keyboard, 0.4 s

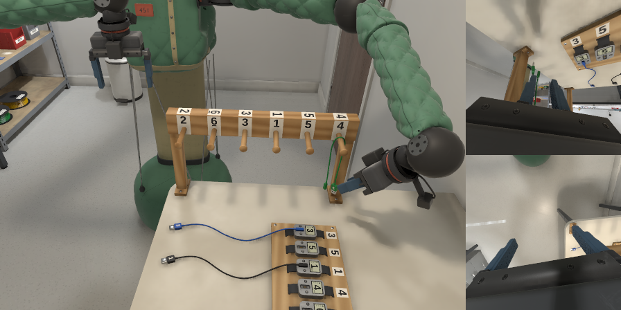R -271 382 825, 0 100 0, 100 0 4, 110. L 254 523 594, -44 76 47, -77 -6 -63, 28. Camera 1419, 0 60 80, 100 1 0

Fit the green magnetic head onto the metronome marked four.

R> a1 r1 w1 L> a3 f5 w3 i1 j1
